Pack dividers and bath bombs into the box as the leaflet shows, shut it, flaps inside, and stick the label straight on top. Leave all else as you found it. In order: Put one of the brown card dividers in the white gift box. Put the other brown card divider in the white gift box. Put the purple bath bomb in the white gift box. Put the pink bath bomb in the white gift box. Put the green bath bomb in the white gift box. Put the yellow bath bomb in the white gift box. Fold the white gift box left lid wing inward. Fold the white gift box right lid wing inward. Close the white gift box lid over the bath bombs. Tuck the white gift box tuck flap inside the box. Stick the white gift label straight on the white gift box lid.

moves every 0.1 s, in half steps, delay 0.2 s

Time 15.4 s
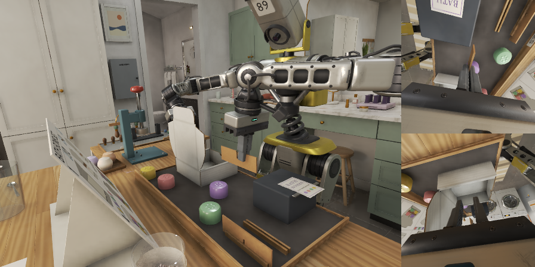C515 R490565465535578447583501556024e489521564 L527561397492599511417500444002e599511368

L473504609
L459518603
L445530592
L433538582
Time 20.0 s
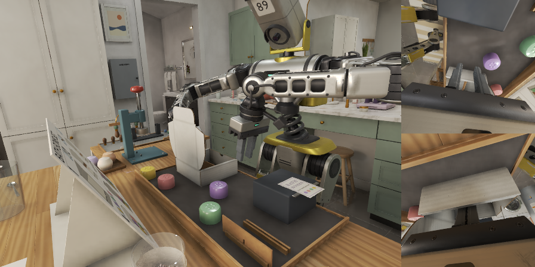C515 R496585456535578448583500556002e487529554 L531567409486597520417500444026e603514367

L481500384507500505500
L479502384506500504500
L480506383504500505500
L484508385504500505500e471502505
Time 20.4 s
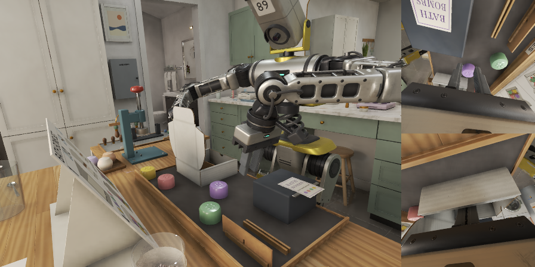C515 R497585456535578448583500556002e487529554 L528567383483595527417500444026e610515366

L488512390e464500509
L491520400501500502500e450504511
L494528414501500502500e445512516
L496540442e456512515
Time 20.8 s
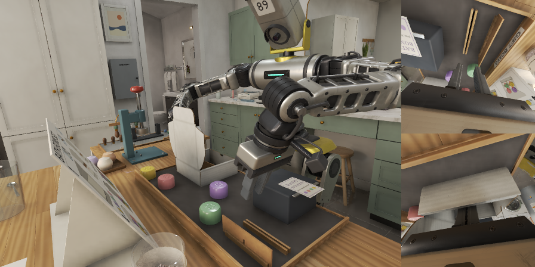C515 R497585455535578448583500555002e487529554 L525568358480593531417500444026e603516367

R500500500 L499546471
L499530489
hold
hold
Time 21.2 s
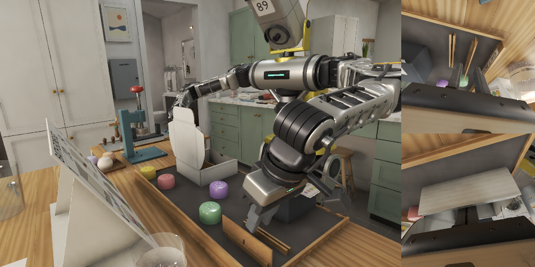C515 R496585456535578448583500556002e487529554 L525576344479593532417500444026e594519370

hold
L495520498
L494540496
L496544500
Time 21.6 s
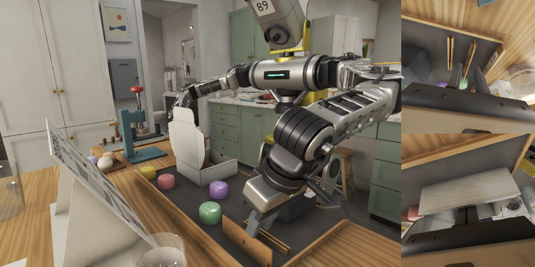C515 R496585456535578448583500556002e487529554 L525577344479593531417500444026e593520370

L500534500
L500520500
hold
hold
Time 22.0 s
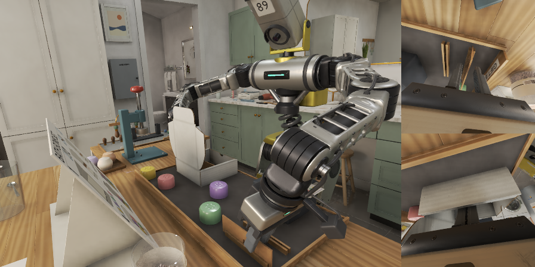C515 R496585455535578448583500556002e487529554 L524585344479593531417500444026e590523372

hold
L500498500501500502474
hold
L500500500500500500500
hold
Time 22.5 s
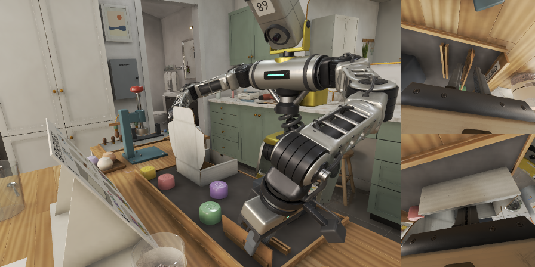C515 R496585456535578448583500556002e487529554 L524586344479593531417500444024e590524372

L499488498
L499464498
L501448511500494500500
L505448533500484500500
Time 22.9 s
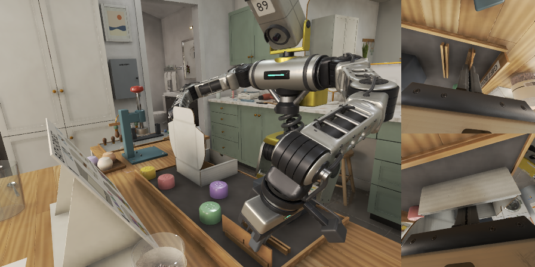C515 R496585455535578448583500556002e487529554 L524586344479593531417500444002e590524372

L512454548500478500500
L514456560501476502500
L516458579503472501500e575478485
L520460595502468499500e571474490
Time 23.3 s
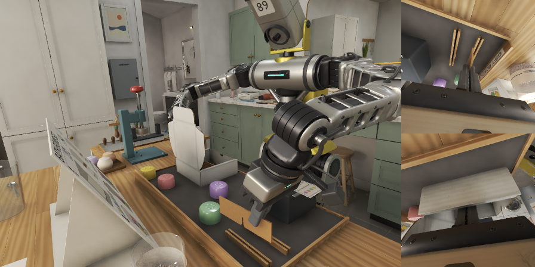C515 R496585455535578448583500556002e487529554 L525575350476593528423500436002e602519368

L522462605502466499500
L521464612502464499500
L519468616502462499500
L515470617502460499500
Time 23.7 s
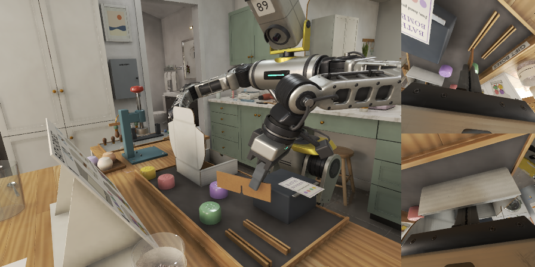C515 R496585456535578448583500556002e487529554 L529566369470593522440499420002e617515365

L513476618502456499500
L509480618502452499500
L503486619502450499500
L495492618500446500500
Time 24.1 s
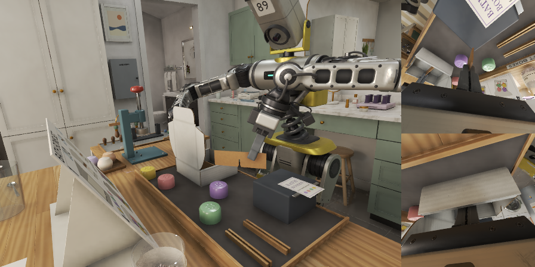C515 R496585456535578448583500556002e487529554 L532559395464593512467499405002e620512365

L486500616502440499500e367486525
L476508614502438499500e345486547
L464518609502440499500
L453526603501446502500
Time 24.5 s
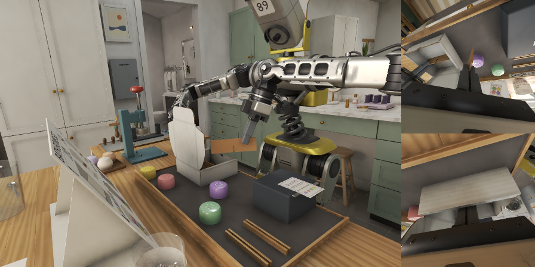C515 R496585455535578448583500556002e487529554 L531557421463593497508500400002e599510368

L440534596501456502500
L432538584501466502500
L440534563503478501500
L454526543503488501500
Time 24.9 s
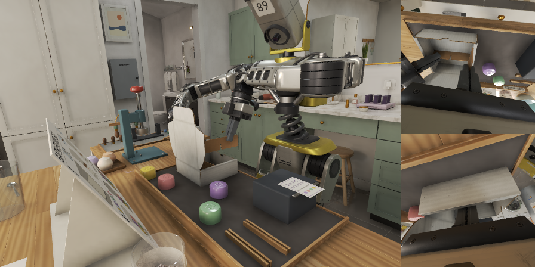C515 R496585456535578448583500556002e487529554 L521563443467593482546500411002e566512386

L476514519
L494504505
L500500500
L500500500500500500500
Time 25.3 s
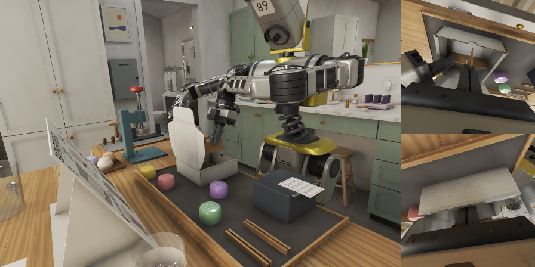C515 R496585456535578448583500556002e487529554 L511568453469593479556500417002e556516398

L497502499
L489512492499500498500
L485522487
L488530490e502508499
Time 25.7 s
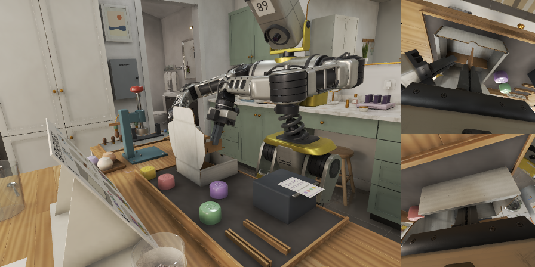C515 R496585456535578448583500556002e487529554 L510569453469593479556500417002e556516398

L496536497
L500536500
L500534500
L500532500
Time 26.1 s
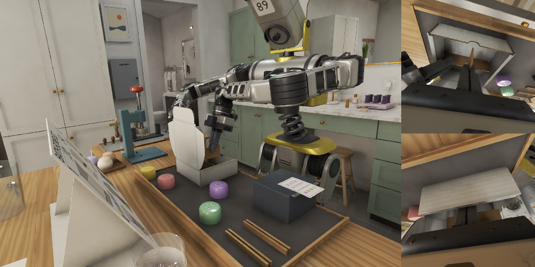C515 R496585456535578448583500556002e487529554 L508575451469593479556500417002e557518398

L500532500
L500530500
L502528499
L502516499
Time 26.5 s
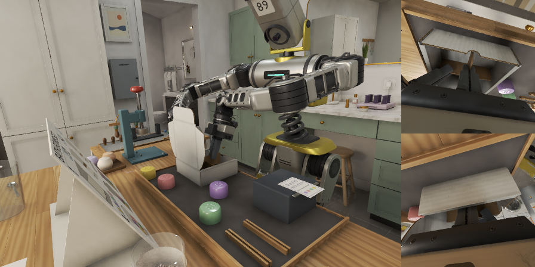C515 R496585455535578448583500555002e487529554 L508582451469593479556500417002e557522399

hold
hold
R500500500500500500518 L500502500499500498518
hold
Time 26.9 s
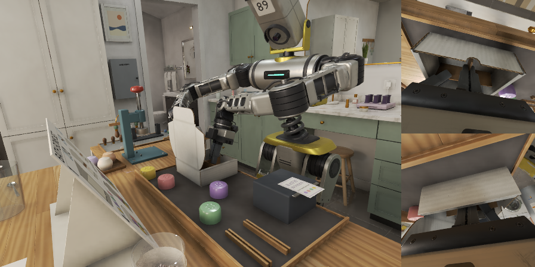C515 R496585455535578448583500556002e487529554 L508586451468593479556500417002e557524399

hold
hold
hold
hold
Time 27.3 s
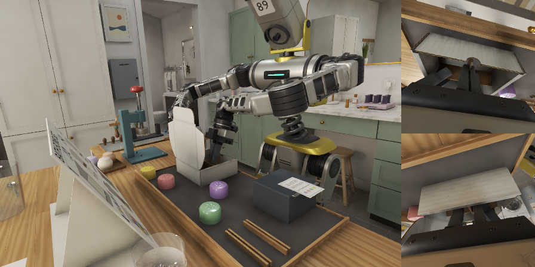C515 R497585455535578448583500556020e487529554 L508586451469592478556499417002e557524399

R497496504 L500500500
R491480513
R483460524 L500496500
R476446536 L500476500
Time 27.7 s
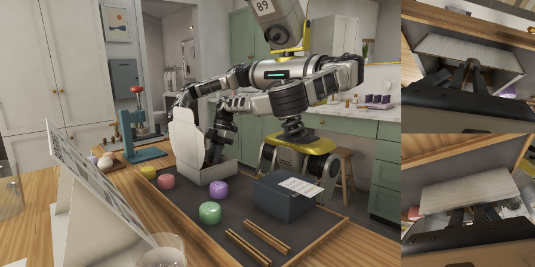C515 R496584456535578448583500556020e487529555 L508586451469593479556499417020e557524399

R471434541 L501456497e500472491
R465416542 L503442487500502500500e504462485
R459400535 L506438472500504500500e517462467
R457392521 L520450441500510500500e540468445
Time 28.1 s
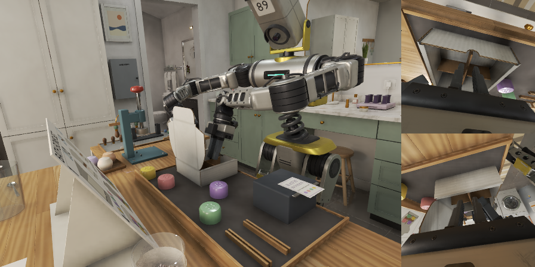C515 R490571464535578448583500555020e489524562 L508579451469593479555499417020e557521398

R455390504503498501500 L534470414500516500540e570480419
R451394482505498502500 L545486405502518499540e587486415
R445404460508498503500 L545496405501518497531e595492422
R433430441512496507500 L519502402499516498500e588494439
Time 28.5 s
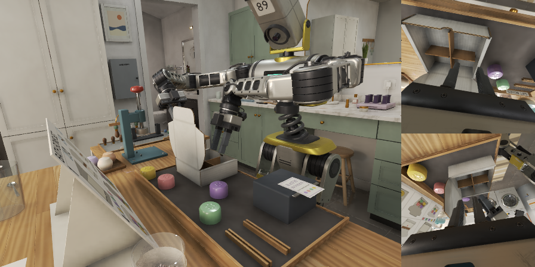C515 R480547467534579449583500556020e488516563 L514570436467593482548500412053e566515387

R424462426514494511540 L486504400500514500500e571492459
R427504415517494512540 L461510403500512500500
R442542413518494514540 L454518416500510500500
R467570414516494514500 L469532446500506500500
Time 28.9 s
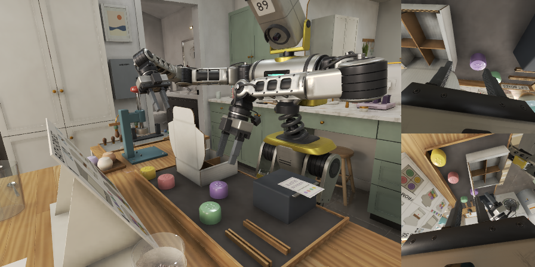C515 R466534454532585457581499559044e482508542 L516570415465593486537500407068e585513373

R493588419512496512500 L485536474498504501500
R517598425509498509500e514530429 L495524494
R531602431505500506500e515532448 L498508501
R538606441503500505500
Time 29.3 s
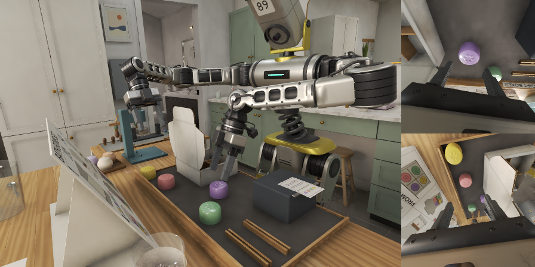C515 R461549436527591468578499562068e483508516 L510577404465593488532500405068e589516371

R537602453502500504500
R526586472
R514566487501500502500
R505536496
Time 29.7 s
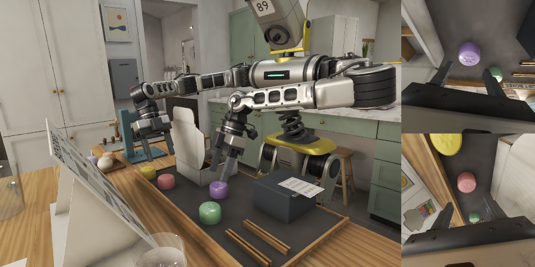C515 R469571424524593471578499562068e486517506 L510577405465593487532499405068e589517372

hold
hold
L500504500
L500522500
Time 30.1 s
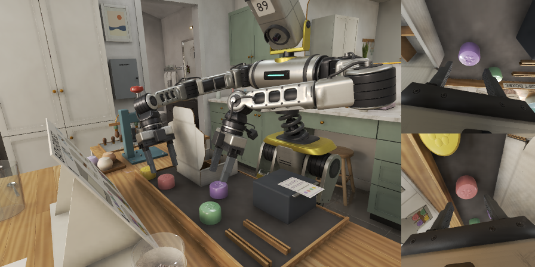C515 R470577423524593471578499562068e488521504 L510577405465593487532499405068e589516372

L500542500
L498546501
L498538501e495514504
L500522500e500502500
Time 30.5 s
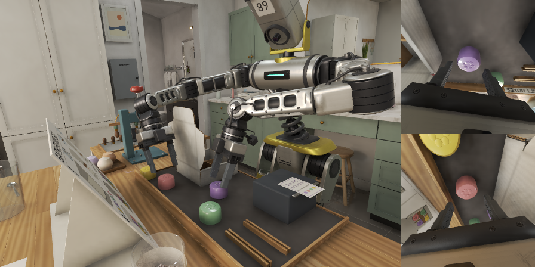C515 R470577423524593471578499562068e488521504 L510583405465593487532499405068e588519372

hold
hold
hold
L500500500502500499495
hold
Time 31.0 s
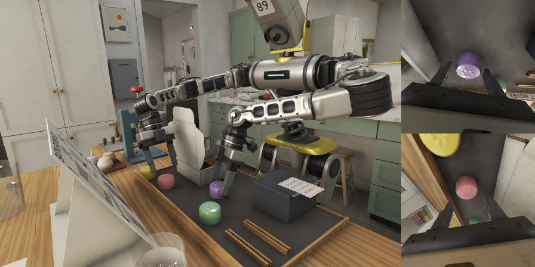C515 R470577423524593471578499562068e488521504 L510587405465593487532500405068e588521372

L502500499500500500495
hold
L500500500500500500495
hold
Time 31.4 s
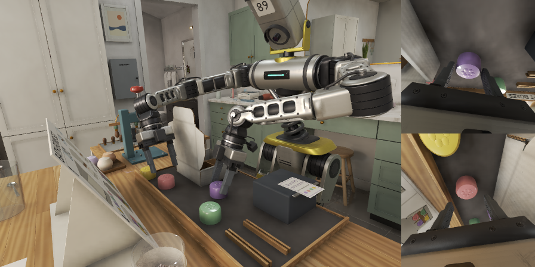C515 R470577423524593471578499562068e488521504 L510587405465593488532500405060e588521372

L500500500500500500495
hold
L500500500500500500495
hold
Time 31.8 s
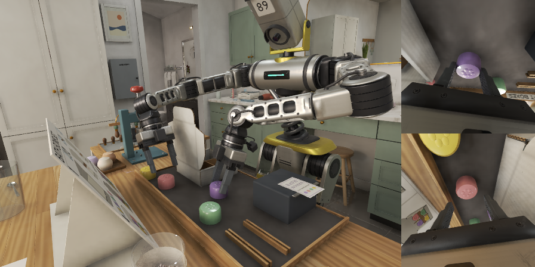C515 R470577423524593471578499562068e488521504 L510587405465593488532500405052e588521372

L500490500500500500495
L500468500500500500504
L507442505500490500500
L519424515500472500500
L527418532500456500500
L528416553500442500500e452458521
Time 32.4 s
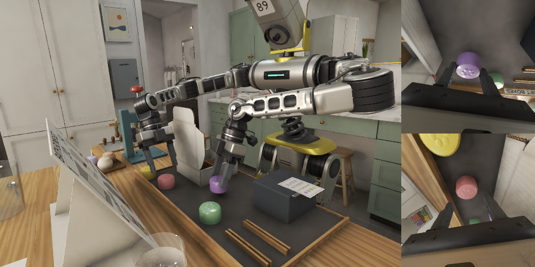C515 R470577423524593471578499562068e488521504 L511580405465593487535500406052e588518372

L512428570497432499500
L486450580499430498500
L463484583500432500500
L449520578500434500500
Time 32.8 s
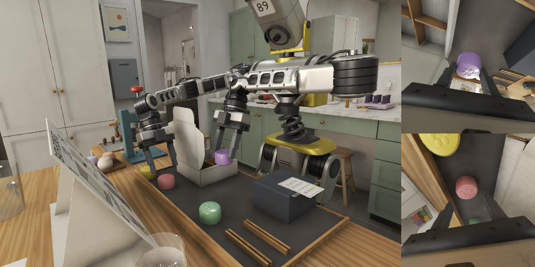C515 R470577423524593471578499562068e488521504 L515563415473593474570500428052e578510377

L452540566500442500500
L464540549498458501500
L478526528499476503500
L490512512501490502500
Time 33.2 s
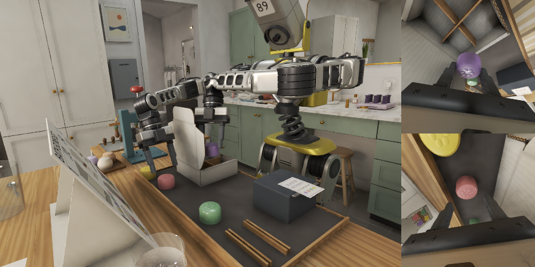C515 R470577423524593471578499562068e488521504 L506565432490593465595499470052e558513396

hold
hold
hold
R499522503 L486506494
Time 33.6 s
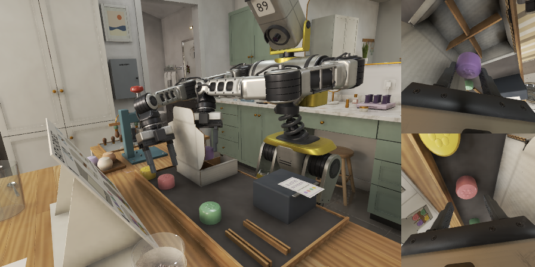C515 R470577423524593471578499562068e488521504 L503569436493593463598500481052e554515402

R499544503498498501500 L475518485501502502500
R500548500 L481540489e496510506
R500538500 L493554495
R500520500 L498554501
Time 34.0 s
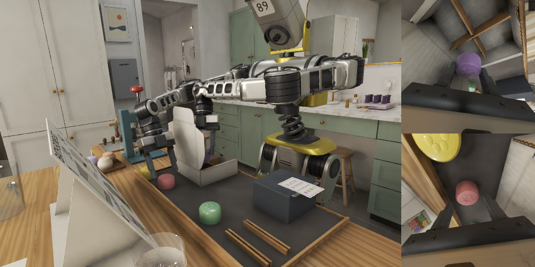C515 R469583423524593471578500563068e488524504 L500572434493593464598500480052e554516402

R500508500 L500550500
L501538497
L499528494
hold
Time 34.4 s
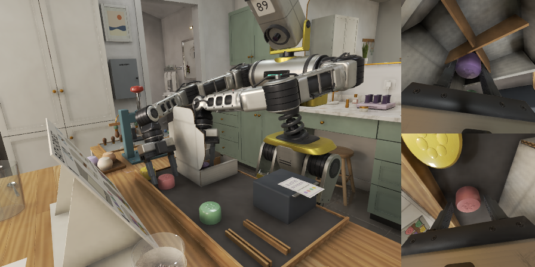C515 R469587423524593471578500563068e489526503 L499584434493593464598500480052e554521403

L501504497
hold
hold
R500500500500500500495 L500500500500500500510
L500500500500500500503
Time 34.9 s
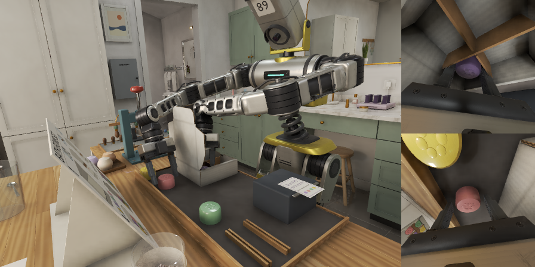C515 R470587423524593471578500563068e489526503 L499586433492593464598500480052e554523403

R500500500500500500495
hold
R500500500500500500495
hold
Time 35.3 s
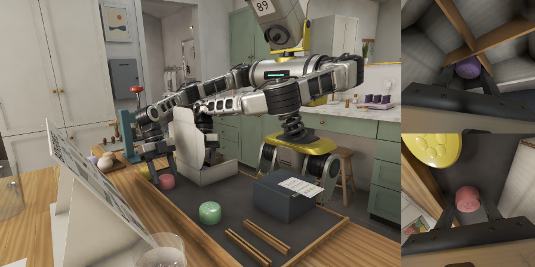C515 R470587423524593471578500563058e489526503 L499586433492593464598500480055e554523403

R500500500500500500495
hold
R500496500500500500495 L500496500
R500476500500500500504 L500476500
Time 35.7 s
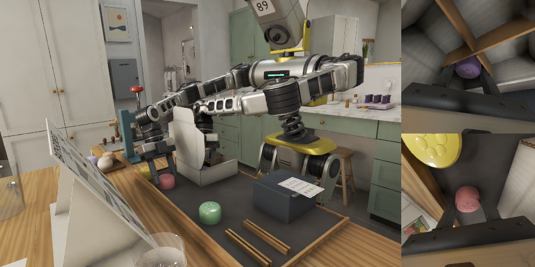C515 R470587423524593471578500563053e489526503 L499586433492593464598500480055e554523403

R498448501500502500500 L502454499500502500500
R494420501500508500500e487456511 L519438493502512499500
R490398503500512500500e486444518 L538436482505526497500
R486384503500516500500e487442515 L560448459509544496500e561466416
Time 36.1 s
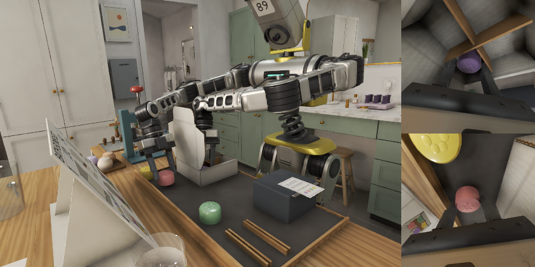C515 R469582423523593471578500563053e488524504 L499581433492593464598500480055e555521402

R480382505500522500500e493444512 L574464437513558494500e591470395
R481380507499526498500e495440512 L563468416512564492500
R485380510499528498500 L543470401511562490512
R486380513500534500500 L516474392510560488500
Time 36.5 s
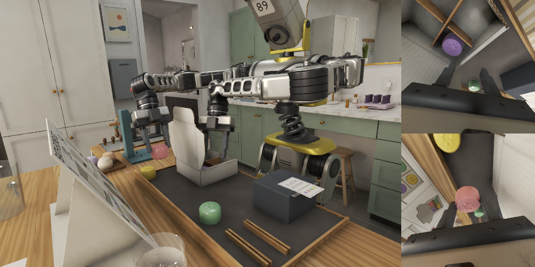C515 R466558424519593468585501552053e485512507 L511570424484595473587500451055e567514385

R492380515500540500500 L494482387510558488500
R506382522500548500500e502434528 L470496390506554490500
R525390528500556500500e503436538 L455512395504552489500
R548410534500566500500e504444549 L446530404504548489500
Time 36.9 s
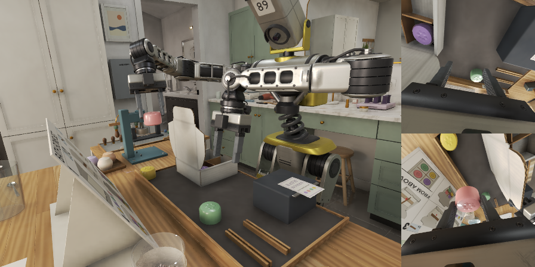C515 R463531427510593464596500528053e485499511 L516564401483598489556501417067e588511372

R568432538499574498500e507448550 L445546415502544490500
R584460539501576497500e510454544 L459556444499532494500
R591484540501576497500e513458531 L478554473498518496500
R592512542499578498500 L492536493
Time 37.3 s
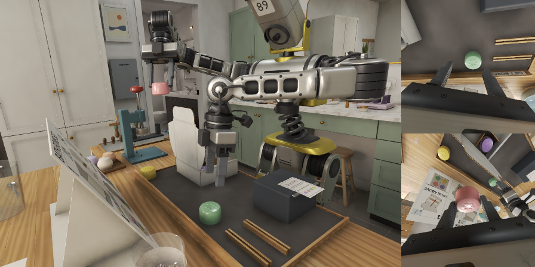C515 R473511434492592463598501480053e486486522 L505570380488599498523501403067e584513374

R586536543499578498500 L497512499498502501500
R572562538501578497500
R554586534501576497500 L500500500
R529606528501570497500e499508471
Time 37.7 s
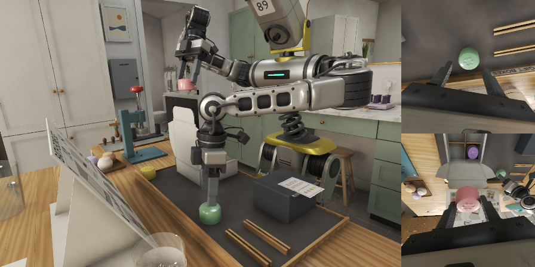C515 R492513443473592473571500429053e489478526 L503577376490599499515500401067e580517376

R507616523501564497500e494522470
R491618518500556500500e488538470
R482618513500548500500e486548471
R476616510500542500500e487552473
